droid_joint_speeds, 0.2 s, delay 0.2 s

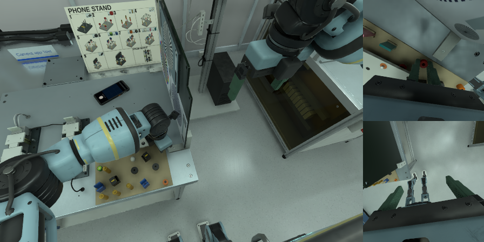R joints 108 39 -64 111 -75 115 -104, 393 -179 349, 0 0 -100, 0 -100 0, 110. L joints 87 21 -95 91 74 -80 0, 450 64 20, 0 0 -100, -96 -30 0, 19. Torso joints 492. Base. Camera 195 80 655, 46 -18 -87, -30 -95 4

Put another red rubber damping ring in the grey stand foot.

[-0.01, 0.00, -0.01, -0.01, -0.01, 0.00, -0.01, 0.00, 0.20, 0.12, 0.12, 0.07, 0.21, -0.16, -0.11, 0.90, 0.001, 0.000, 0.000, 0.00]
